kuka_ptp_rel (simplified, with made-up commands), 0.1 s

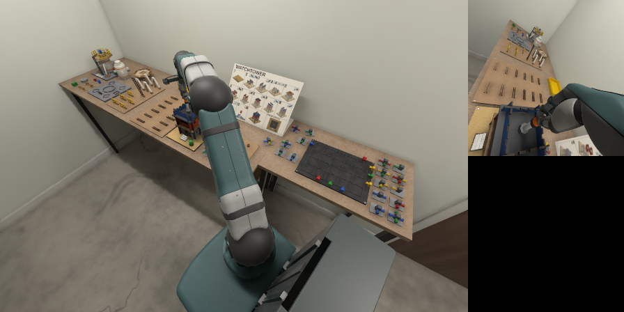R joints 24 42 64 37 0, 725 -276 232, 1 0 -100, 91 -40 1, 0, tips 16 45 124, 25 54 126, 6 51 124. Torso joints 642. Base. Head -45 50. Camera -7 119 731, 45 -45 -77, -71 -71 0

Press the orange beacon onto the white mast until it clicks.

PTP_REL {A1 0.00, A2 -0.06, A3 -0.15, A4 0.20, A5 0.00}
